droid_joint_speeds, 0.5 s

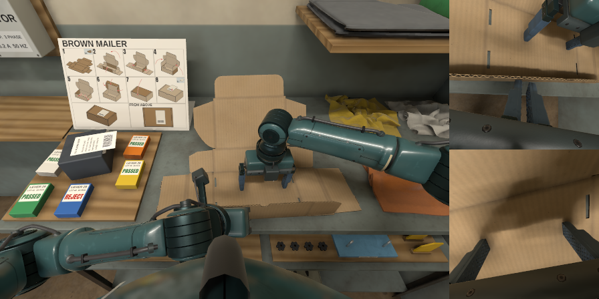R joints 67 30 -84 93 69 -86 59, 459 -108 15, 0 0 -100, 6 -100 0, 110. L joints 36 23 -75 130 13 -88 82, 342 -23 59, 52 -34 -78, -15 -94 31, 9. Torso joints 405. Base. Head 0 46. Camera 108 0 514, 70 0 -71, 0 -100 0

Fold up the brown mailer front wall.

[0.00, 0.00, 0.00, 0.00, 0.00, 0.00, 0.00, 0.00, -0.01, 0.11, 0.00, -0.07, -0.07, 0.25, 0.03, 0.91, 0.000, 0.000, 0.000, 0.000, 0.00, 0.00]
